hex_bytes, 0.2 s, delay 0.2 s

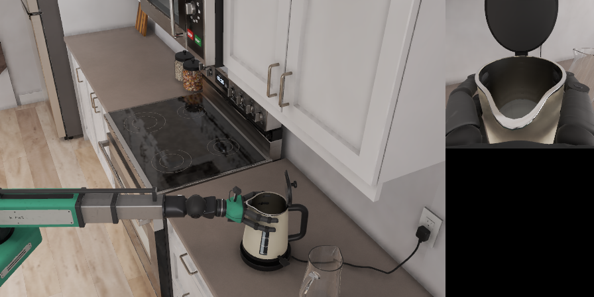R 159 1038 1172, 99 14 8, 8 0 -100, 112, tips 18 -62 148, 18 66 148, -18 70 147, -18 -66 148. Camera 1230, 0 56 83, 100 0 0

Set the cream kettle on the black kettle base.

74780782A7FB7FB8083AC800800800800800800800800800800800800
